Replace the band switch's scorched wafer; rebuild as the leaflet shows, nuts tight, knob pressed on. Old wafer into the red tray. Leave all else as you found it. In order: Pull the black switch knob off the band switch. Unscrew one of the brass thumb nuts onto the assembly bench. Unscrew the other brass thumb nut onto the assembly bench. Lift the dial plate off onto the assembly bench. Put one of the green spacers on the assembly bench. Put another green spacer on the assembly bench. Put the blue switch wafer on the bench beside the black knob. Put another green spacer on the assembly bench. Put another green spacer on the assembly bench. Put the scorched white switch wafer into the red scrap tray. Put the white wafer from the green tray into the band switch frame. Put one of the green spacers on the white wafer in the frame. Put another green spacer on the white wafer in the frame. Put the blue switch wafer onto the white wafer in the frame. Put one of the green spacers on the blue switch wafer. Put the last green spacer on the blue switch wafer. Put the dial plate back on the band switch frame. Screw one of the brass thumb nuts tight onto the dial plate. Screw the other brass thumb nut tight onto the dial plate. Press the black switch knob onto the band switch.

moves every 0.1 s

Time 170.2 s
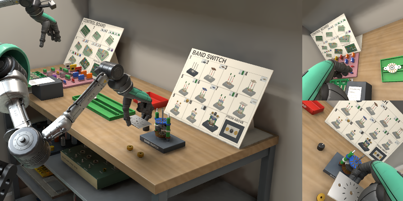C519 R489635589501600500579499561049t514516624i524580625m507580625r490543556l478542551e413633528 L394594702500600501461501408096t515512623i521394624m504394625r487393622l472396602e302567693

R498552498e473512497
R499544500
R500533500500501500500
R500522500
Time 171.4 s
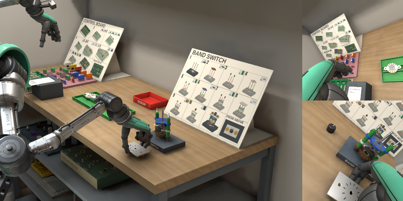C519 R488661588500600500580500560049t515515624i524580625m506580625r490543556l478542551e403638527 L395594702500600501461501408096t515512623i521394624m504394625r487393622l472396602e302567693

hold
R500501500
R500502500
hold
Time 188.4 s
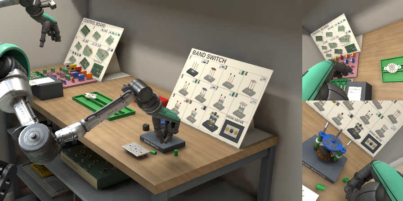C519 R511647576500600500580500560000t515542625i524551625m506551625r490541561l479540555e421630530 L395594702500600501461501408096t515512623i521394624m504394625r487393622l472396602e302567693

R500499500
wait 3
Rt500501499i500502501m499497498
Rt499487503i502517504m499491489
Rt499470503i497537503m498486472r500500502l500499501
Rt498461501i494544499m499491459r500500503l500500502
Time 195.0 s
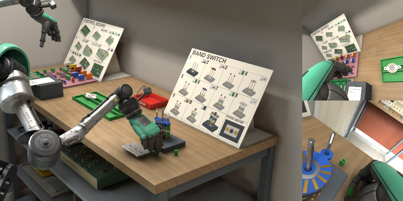C519 R504662586512599512571500429006t515533624i516562625m506544571r490540563l479539557e422639538 L395594702500600501461501408096t515512623i521394624m504394625r487393622l472396602e302567693

Rt500503499i500497499m500500497r500500497
Rt500502499m500500497r500501498
Ri500497499l499501499
R500498499r499501500
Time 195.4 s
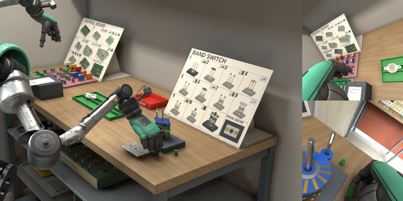C519 R504662586512599512571500429007t515531624i515562625m506544567r491540560l479540554e422639538 L395594702500600501461501408096t515512623i521394624m504394625r487393622l472396602e302567693

R500492499
R500486498m500500501l501500501
R502484492500498499500
R504487483500496499500
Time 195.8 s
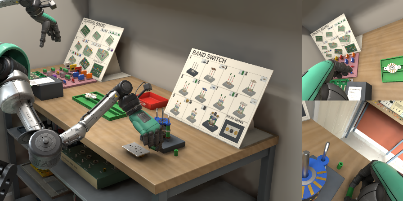C519 R504658585512598512571500430007t515531624i515562625m506544567r490541560l479541555e423638538 L395594702500600501461501408096t515512623i521394624m504394625r487393622l472396602e302567693

R507492471500494500500
R509497463500493500500
R509503465500493500500
R508507472500494500500e485499490
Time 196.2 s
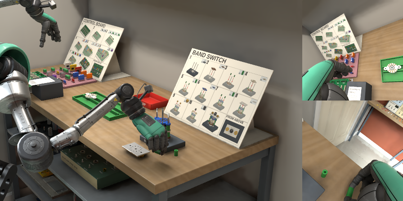C519 R507656573511598514577500436007t515531624i515562625m506544567r490541560l479541555e416639534 L395594702500600501461501408096t515512623i521394624m504394625r487393622l472396602e302567693

R505511484t500505499i501496499e489499493
R501513493t500504499l500500499
R500510499i501497500
Rt500503500
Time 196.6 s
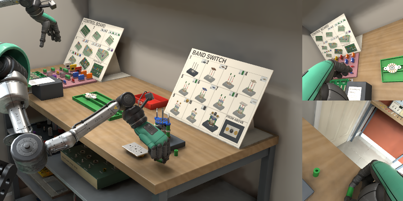C519 R509661567510598514580500439007t515532624i516563625m506544568r490541560l478541554e413639532 L395594702500600501461501408096t515512623i521394624m504394625r487393622l472396602e302567693

R500500500l501499500
hold
Rt500504499i500495499
hold
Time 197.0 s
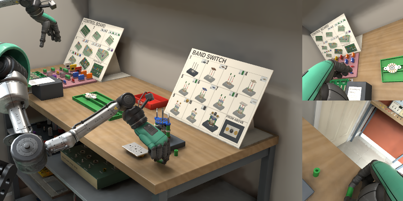C519 R509661567511598514579500439007t515532624i516563626m506544568r490541560l479540554e413639532 L395594702500600501461501408096t515512623i521394624m504394625r487393622l472396602e302567693

hold
R500501500
hold
R500502500
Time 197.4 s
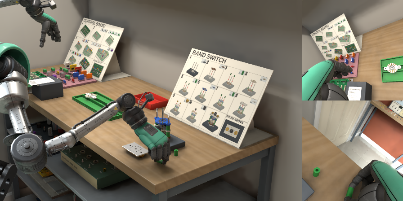C519 R509661567511598514579500439007t515532624i516562626m506544568r490541560l479540554e413639532 L395594702500600501461501408096t515512623i521394624m504394625r487393622l472396602e302567693

hold
R499502500
R499502500
R500502500
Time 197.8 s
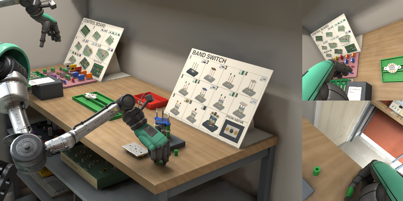C519 R508662567511598514579500439007t515532624i516562626m506544568r490541560l479540554e413639532 L395594702500600501461501408096t515512623i521394624m504394625r487393622l472396602e302567693

R500501500500499500500
R500500500500500500500
hold
R500500500500500500500
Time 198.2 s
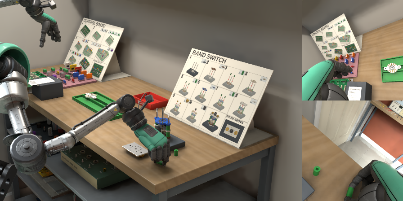C519 R508663567511598514579500439007t515532624i516562626m506544568r490541560l479540554e413639532 L394594702500600501461501408096t515512623i521394624m504394625r487393622l472396602e302567693

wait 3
Rt501504499i500496499
Rt500502500i500498500
R500500500500499500500t500499500i500501500
R500498500
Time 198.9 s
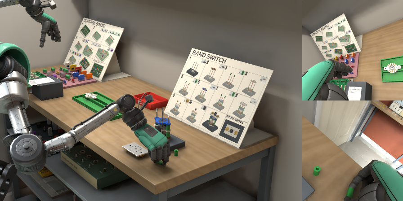C519 R508662567511598514580500440007t515531624i515563626m506544568r490541560l479540554e412639532 L394594702500600501461501408096t515512623i521394624m504394625r487393622l472396602e302567693

R500491500t500498500i500502500
R500482500499499500500t500498500i500502500
R500479500499494500500t500496500i500504500
R500482500498486499500t500494500i499506500m500500502r500500502l500500502
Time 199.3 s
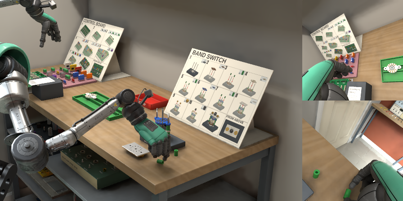C519 R508658567510599513581500441010t514529624i516565626m506544568r490541560l479540554e414638532 L395594702500600501461501408096t515512623i521394624m504394625r487393622l472396602e302567693

R501488500497478499500m500499504r500499503l500500503
R500493500497472500500m500499505
R500495500497470500500r500499503e491492490
R500494500497469499500m500500502r500500502l500500502e493491490
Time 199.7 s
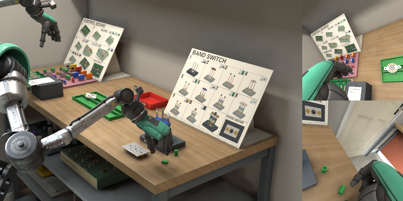C519 R508653567505599512597498476018t514524624i515570626m506543572r490540563l478540557e411635528 L395594702500600501461501408096t515512623i521394624m504394625r487393622l472396602e302567693

R500494500497469499500m500500502r500500502e496491492
R500495500496469499500
R501494500496469499500r500500501
R501495500496469499500l501499501
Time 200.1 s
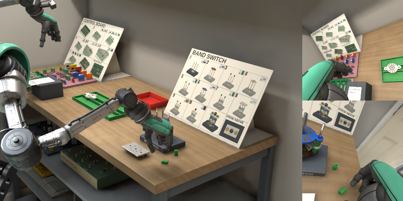C519 R508651567502600509599496516018t514524624i515571626m506543574r490540565l478540559e410632526 L394594702500600501461501408096t515512623i521394624m504394625r487393622l472396602e302567693

R500495500497469499500
R500495500497469499500
R500495500496469500500
R500494500496470500500
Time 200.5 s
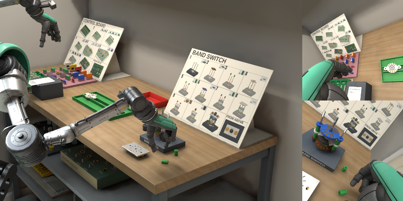C519 R509649567500600504579498561018t514524624i515571626m506543574r490540566l479539560e415628526 L394594702500600501461501408096t515512623i521394624m504394625r487393622l472396602e302567693

R500495500497473499500
R500496500498478499500
R500498500498487500500
hold
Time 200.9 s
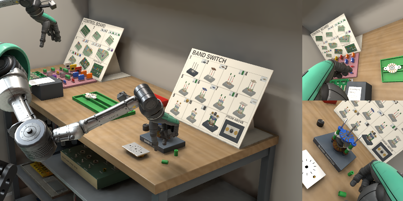C519 R509647567500600500556500583018t514524624i515571626m506543574r490540566l479539560e421625527 L395594702500600501461501408096t515512623i521394624m504394625r487393622l472396602e302567693

R499500500500500500500
hold
hold
hold
Rt501496501i500505501
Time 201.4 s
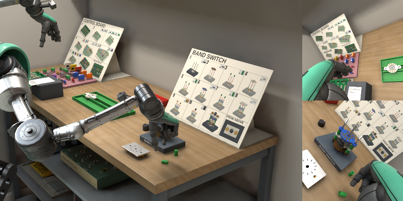C519 R508647567500600500556500583018t514524624i515571626m506543574r490540566l479539560e420626527 L394594702500600501461501408096t515512623i521394624m504394625r487393622l472396602e302567693

Rt500485502i499517501
Rt500473501i500528500
Rt500470498i500529497
Rt500478496i501519496
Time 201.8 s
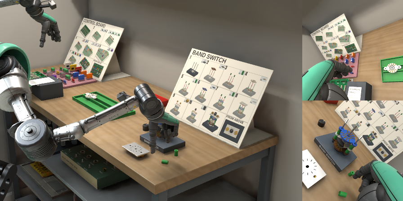C519 R508647567500600500556500583056t514499626i514597626m506543574r490540566l479539560e420626527 L395594702500600501461501408096t515512623i521394624m504394625r487393622l472396602e302567693

Rt501489497
hold
hold
R506507501500491500500t500507501i500497500
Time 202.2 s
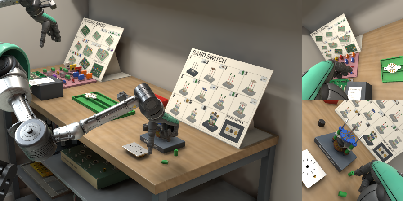C519 R508647567500600500556500583069t515488623i515602625m506543574r490540566l479539560e420626527 L395594702500600501461501408096t515512623i521394624m504394625r487393622l472396602e302567693

R512514502500483500500t500513501i500492500
R514516503500480500500t500515500i500490500
R512514503500483500500t499513494i500493499
R507508502500489500500t500513486i500492491
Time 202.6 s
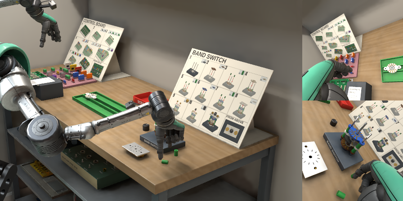C519 R513653568500600500536500593050t516502624i515592626m506543574r490540566l479539560e428624531 L395594702500600501461501408096t515512623i521394624m504394625r487393622l472396602e302567693

Rt500511484i500488484
Rt501509487i501489483
Rt501511494i501490490
Rt501510498i502490497
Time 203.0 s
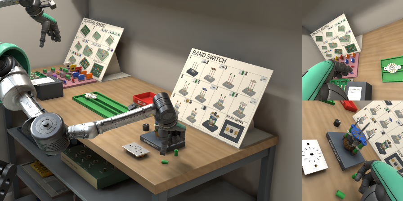C519 R514654569500600500530500595027t516518607i516577608m506543574r490540566l479539560e430623532 L394594702500600501461501408096t515512623i521394624m504394625r487393622l472396602e302567693

Rt500502499i500501500
Rt500503499i500499499m500500498r500501499l500500499
Rt500499500i500496500m500501500r500501500l500501500
Rt501501500i501494499l500500501
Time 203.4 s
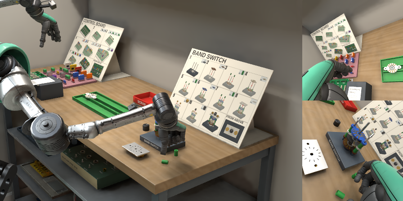C519 R514654569500600500530500595021t516523606i516574608m506543573r490540565l479539559e430623532 L395594702500600501461501408096t515512623i521394624m504394625r487393622l472396602e302567693

Rt501503500i501495500m500500501r500500501l500500501
Rt500501500i500499499
Rt500504499i500497499m500500498r500500498l500500498
Rt500502500i500499500m499500500r500499500l501500500
Rt500500499i500498500r500500499l501500500
Rt500499501i500500501m500500501r500500501
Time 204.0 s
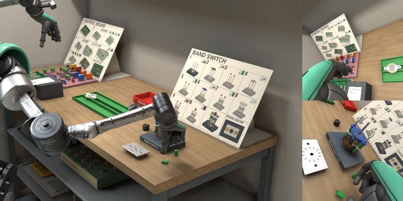C519 R514654569500600500530500595014t517526606i517567607m506544573r490540565l479539559e429623532 L395594702500600501461501408096t515512623i521394624m504394625r487393622l472396602e302567693

Rt500500501
hold
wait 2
R500508500
R500517500
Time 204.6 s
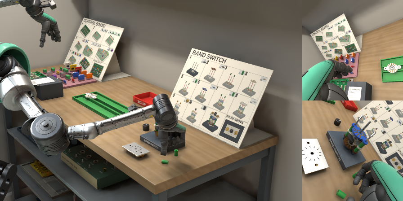C519 R514655569500600500530500595014t517526607i517567608m506543574r490540566l479539560e429623532 L394594702500600501461501408096t515512623i521394624m504394625r487393622l472396602e302567693

R500522499e496504499
R499522499
R499519499
R499514500
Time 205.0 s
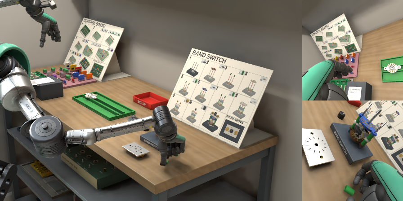C519 R514665568500600500530500595014t517526607i517567608m506544574r490540566l479539560e428625532 L395594702500600501461501408096t515512623i521394624m504394625r487393622l472396602e302567693

R500507501
R500502500
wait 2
R500500500
R500501500
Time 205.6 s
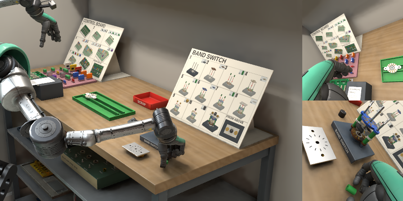C519 R514666568500600500530500595014t517526607i517567608m506544574r490540566l479539560e428626533 L395594702500600501461501408096t515512623i521394624m504394625r487393622l472396602e302567693

R500502500
R500502500
R500502500
R500502500
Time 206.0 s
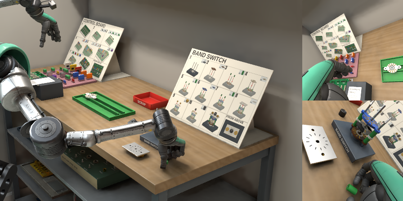C519 R514667569500600500530500595014t517526607i517567608m506544574r490540566l479539560e428626533 L395594702500600501461501408096t515512623i521394624m504394625r487393622l472396602e302567693

R500502500
R500500500
Ri500501500
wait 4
Rt501501499i500499500
Rt500505500i500495501
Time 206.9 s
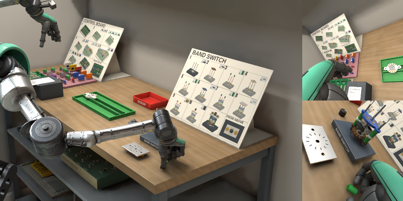C519 R514667569500600500530500595014t517527606i517567607m506544574r490540566l479539560e428626533 L395594702500600501461501408096t515512623i521394624m504394625r487393622l472396602e302567693

R499499500
Rt500504500i500495500
Ri501494500
Ri501494500
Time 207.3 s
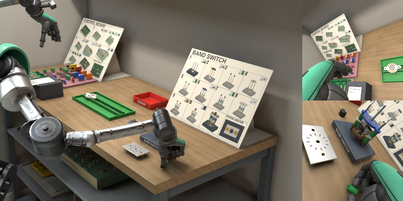C519 R514667569500600500530500595006t517531606i518562608m506544574r490540566l479539560e428626533 L395594702500600501461501408096t515512623i521394624m504394625r487393622l472396602e302567693

Rt500501500i501495500
Rt500503500i500495500
Rt500504500i500495500
Rt500500499i500499499
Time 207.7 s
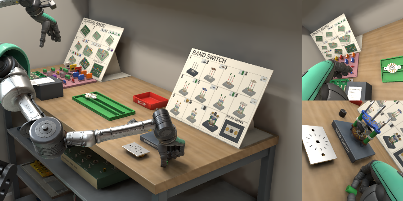C519 R514667569500600500530500595002t517533607i518557609m506544574r490540566l479539560e428626533 L394594702500600501461501408096t515512623i521394624m504394625r487393622l472396602e302567693

Rt501502498i501497497m500500499r500500499l500500499
R500501499t501504497i501496496m500500497r500500497l500500497
R500499499i501496498
R500492500i501495498m500500497r500500497
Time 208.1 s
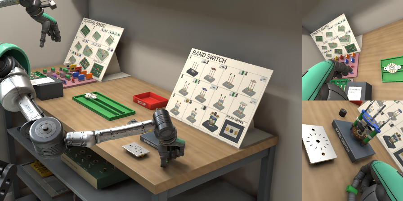C519 R514667568500600500530500595001t518534606i519556607m506544572r490540564l479539557e428626533 L395594702500600501461501408096t515512623i521394624m504394625r487393622l472396602e302567693

R500484500t500503499m500500497r500500497l501501497
R500479500m500500497
R501478500m500500497r500500497
R501479500499500498500m500500497r500501497l500500498
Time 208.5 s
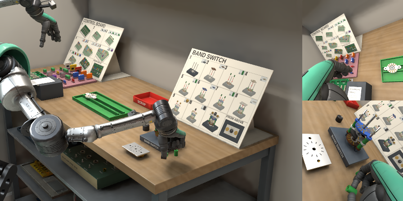C519 R514659568500600500530500595001t518534606i519556608m506544568r490540560l479540554e429625532 L394594702500600501461501408096t515512623i521394624m504394625r487393622l472396602e302567693

R501480500498500495500
R500484500496500487500m500500497r500501497l500500498
R499487500494500479500
R498489500492500475500
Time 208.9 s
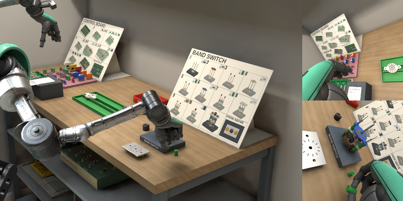C519 R515652568522597493531500595001t518534606i519556608m506544565r490541557l479540552e424626529 L395594702500600501461501408096t515512623i521394624m504394625r487393622l472396602e302567693

R499489500492500475500m500501498r499501499l500501499e471511489
R500490501492500475500e471511491
R500492501492500475500e471513494
R500494501492500475500r500502499l500501499e470515497
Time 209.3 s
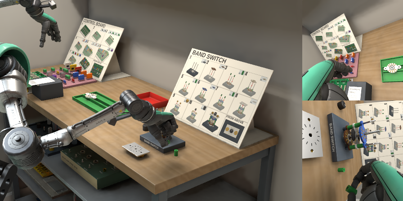C519 R516648568555581482531500595001t518534606i519556608m506545563r490542556l478541551e412631526 L395594702500600501461501408096t515512623i521394624m504394625r487393622l472396602e302567693

R500496500492500475500
R500500500493500477500
R501505500494499480500
R501514500496499488500
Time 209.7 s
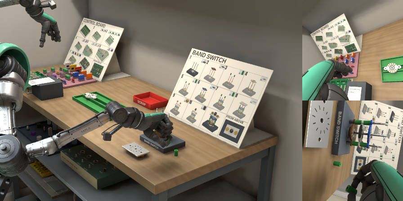C519 R517647567575561475531500595001t518534606i519556608m506545563r490543556l478542551e400638526 L394594702500600501461501408096t515512623i521394624m504394625r487393622l472396602e302567693

R501522500499500495500
R501526499
R500526499
R500523500
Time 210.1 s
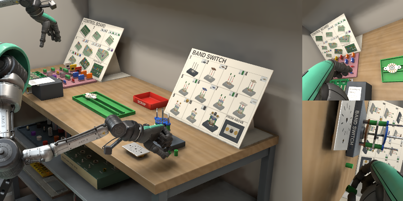C519 R518658567578557475531500595001t518534606i519556608m506545563r490543556l478542551e397641528 L395594702500600501461501408096t515512623i521394624m504394625r487393622l472396602e302567693

R499519500
R499511500
hold
hold
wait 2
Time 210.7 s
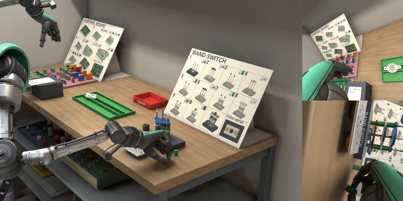C519 R518662567578557475531500595001t518534606i519556608m506545563r490543556l478542551e395642529 L394594702500600501461501408096t515512623i521394624m504394625r487393622l472396602e302567693

hold
R501499500
hold
R500499500
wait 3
R500500499
R500501499
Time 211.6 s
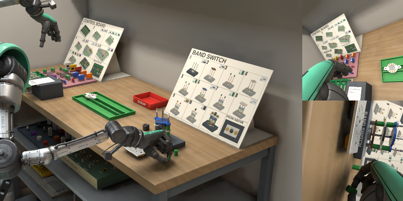C519 R518662567578557475531500595001t518534606i519556608m506545563r490543556l478542551e396642529 L395594702500600501461501408096t515512623i521394624m504394625r487393622l472396602e302567693

R500502500
R500503500
R500502500
R500502500
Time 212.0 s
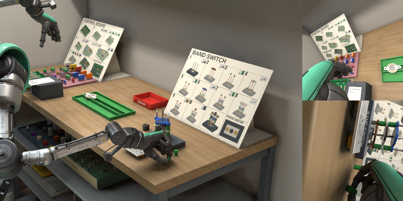C519 R518663567578557475531500595001t518534606i519556608m506545563r490543556l478542551e396642529 L395594702500600501461501408096t515512623i521394624m504394625r487393622l472396602e302567693

R499502500
R499502500
R500502500
R500503500
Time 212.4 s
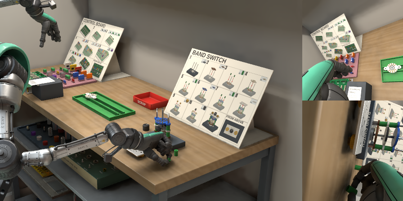C519 R518664567578557475531500595001t518534606i519556608m506545563r490543556l478542551e395642529 L394594702500600501461501408096t515512623i521394624m504394625r487393622l472396602e302567693

R500499500
R500499500
hold
hold
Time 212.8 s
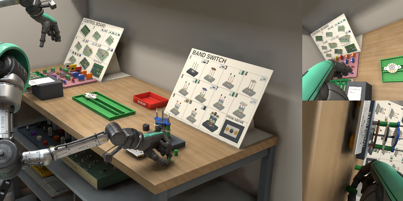C519 R518664567578557475531500595001t518534606i519556608m506545563r490543556l478542551e395642529 L395594702500600501461501408096t515512623i521394624m504394625r487393622l472396602e302567693

hold
hold
R499500500
R498500501
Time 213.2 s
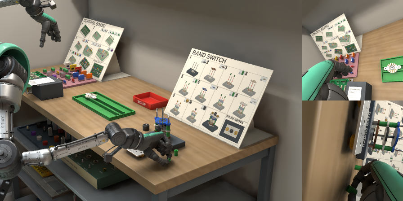C519 R518664567578557475531500595001t518534606i519556608m506545563r490543556l478542551e395642529 L394594702500600501461501408096t515512623i521394624m504394625r487393622l472396602e302567693

R497500501
R497500501
R497500501
R497500501
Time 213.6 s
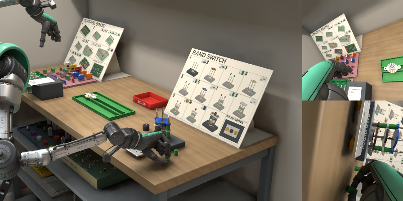C519 R517664568578557475531500595001t518534606i519556608m506545563r490543556l478542551e394643529 L394594702500600501461501408096t515512623i521394624m504394625r487393622l472396602e302567693

hold
hold
hold
Rt500502499i500497499
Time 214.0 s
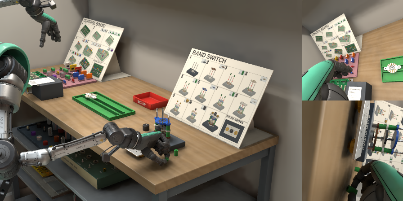C519 R516664568578557475531500595001t518534606i519556608m506545563r490543556l478542551e394643529 L394594702500600501461501408096t515512623i521394624m504394625r487393622l472396602e302567693

Rt501500500i500499500
Rt500499500i500501500
Rt500498500i500502500
Rt500497500i500502499
